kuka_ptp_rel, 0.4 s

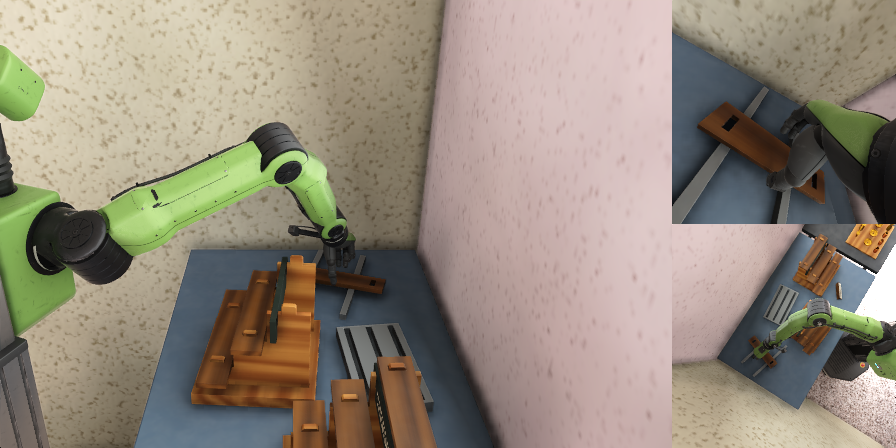R joints -52 137 87 1 130, 594 -424 44, 4 -9 -99, 100 9 3, 67, tips 15 6 124, 24 88 125, 6 88 125, -10 40 66. Torso joints 527. Base. Camera -634 -822 800, 85 28 -44, 33 -94 4

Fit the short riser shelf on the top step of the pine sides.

PTP_REL {A1 -2.25, A2 1.35, A3 -0.65, A4 -1.01, A5 0.62}
